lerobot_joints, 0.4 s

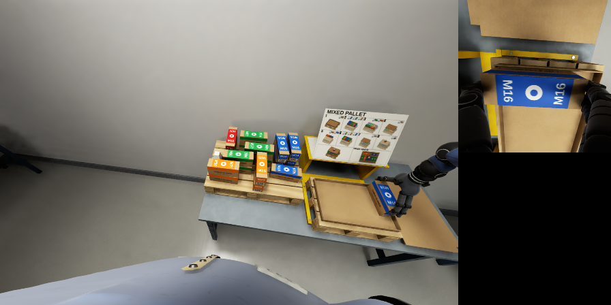R joints 88 68 -121 78 -57 5 -81, 674 -746 173, 0 0 -100, -100 -6 0, 152, tips 0 -100 171, 15 97 173, -15 98 173. Torso joints 904. Base. Camera 132 5 995, 63 13 -76, 20 -98 -1
{"j1.pos": 88.1, "j2.pos": 68.4, "j3.pos": -121.3, "j4.pos": 78.3, "j5.pos": -57.3, "j6.pos": 5.2, "j7.pos": -81.4, "grip.pos": 100, "thumb_x.pos": 0.0, "thumb_y.pos": -100.4, "thumb_z.pos": 171.1, "index_x.pos": 15.2, "index_y.pos": 97.3, "index_z.pos": 173.4, "middle_x.pos": -15.2, "middle_y.pos": 97.5, "middle_z.pos": 173.4, "t1.pos": 903.9, "forward.pos": 0.0, "left.pos": 0.0, "turn_left.pos": 0.0}

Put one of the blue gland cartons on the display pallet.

{"j1.pos": 88.9, "j2.pos": 69.1, "j3.pos": -121.0, "j4.pos": 79.2, "j5.pos": -58.0, "j6.pos": 4.8, "j7.pos": -81.4, "grip.pos": 100, "thumb_x.pos": 0.0, "thumb_y.pos": -104.5, "thumb_z.pos": 168.3, "index_x.pos": 15.2, "index_y.pos": 101.3, "index_z.pos": 170.9, "middle_x.pos": -15.2, "middle_y.pos": 101.4, "middle_z.pos": 170.9, "t1.pos": 903.7, "forward.pos": 0.0, "left.pos": 0.0, "turn_left.pos": 0.0}
